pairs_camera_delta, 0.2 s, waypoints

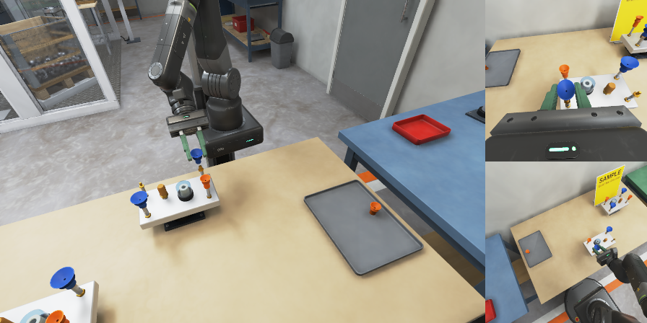R -127 -20 704, 30 93 -22, -94 26 -20, 32. Base. Camera 1479, -6 -75 -66

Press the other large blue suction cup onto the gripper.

position x=+1 y=+4 z=+3 rotation rx=+0.0 ry=+0.4 rz=+0.3 grip=-3 | base forward=+0 left=+0 turn_left=+0.0
